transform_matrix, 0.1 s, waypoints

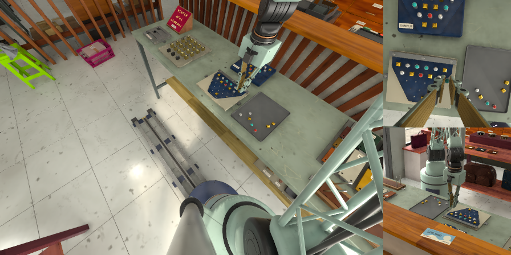R 606 280 942, 0 -2 -100, -34 -94 2, 14. Camera 34 243 1457, 38 24 -89, 52 -85 0
matrix: 0.939 -0.344 -0.003 0.606 -0.343 -0.939 -0.025 0.280 0.006 0.024 -1.000 0.942; gripper: 0.014

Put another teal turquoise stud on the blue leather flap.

matrix: 0.939 -0.344 0.001 0.614 -0.344 -0.939 -0.002 0.336 0.001 0.002 -1.000 0.940; gripper: 0.000
